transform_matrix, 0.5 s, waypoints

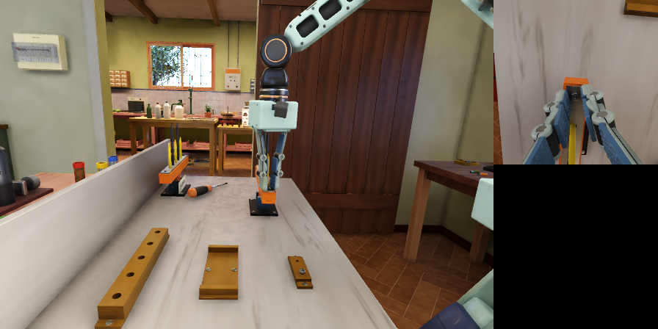R 489 -178 120, 0 0 -100, 87 50 0, 16. Base. Camera 457 424 293, 14 -97 -22, -99 -15 3
matrix: -0.501 0.866 0.001 0.489 0.866 0.501 -0.003 -0.178 -0.003 -0.001 -1.000 0.120; gripper: 0.016
base: 0.000 0.000 0.000

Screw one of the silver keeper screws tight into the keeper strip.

matrix: -0.710 0.704 0.001 0.489 0.704 0.710 -0.003 -0.178 -0.003 -0.001 -1.000 0.119; gripper: 0.000
